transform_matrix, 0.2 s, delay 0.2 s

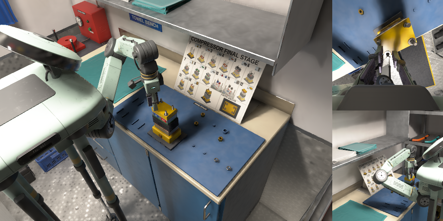R 422 -149 203, 0 0 -100, -50 -87 0, 23. Base. Camera -47 -758 912, 47 54 -70, 70 -71 -9
matrix: 0.868 -0.497 0.001 0.422 -0.497 -0.868 0.002 -0.149 -0.001 -0.002 -1.000 0.203; gripper: 0.023
base: 0.000 0.000 0.000

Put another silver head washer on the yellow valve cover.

matrix: 0.869 -0.496 0.001 0.422 -0.496 -0.869 0.002 -0.150 0.000 -0.002 -1.000 0.214
